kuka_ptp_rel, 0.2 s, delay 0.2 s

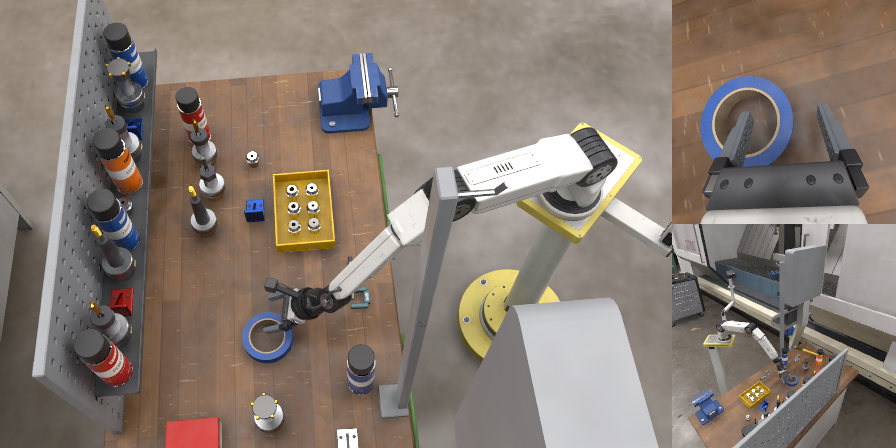R joints 26 73 68 -110 22 -50, 686 -362 42, 45 -62 -64, -81 -59 0, 68. Camera 1013 161 1568, -34 -32 -88, -65 76 -3

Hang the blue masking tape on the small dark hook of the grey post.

PTP_REL {A1 0.05, A2 1.06, A3 -1.23, A4 0.33, A5 -0.09, A6 -0.40}
